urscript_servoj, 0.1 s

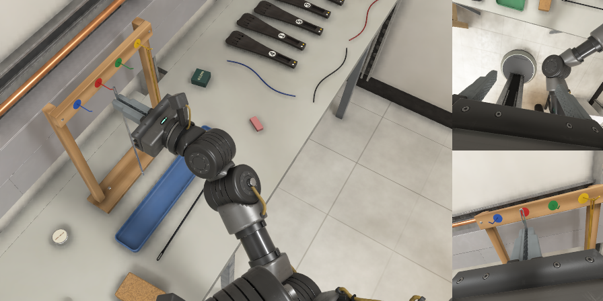R joints 48 -14 34 83 -17 -40 157, 821 -320 355, 100 -1 0, -1 -100 0, 4. L joints 149 -6 -110 98 -50 54 -157, 383 -51 456, 0 0 -100, 0 -100 0, 110. Torso joints 771. Camera 357 22 1079, 28 -43 -86, -84 -54 -1
servoj([0.8410, -0.2403, 0.6016, 1.4560, -0.3001, -0.6969, 2.7372]) # right
rq_move(246) # right
servoj([2.6042, -0.1014, -1.9160, 1.7137, -0.8799, 0.9435, -2.7335]) # left
rq_move(0) # left
set_torso([0.771])

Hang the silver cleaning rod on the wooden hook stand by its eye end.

servoj([0.8424, -0.2377, 0.6034, 1.4514, -0.3023, -0.6943, 2.7378]) # right
rq_move(255) # right
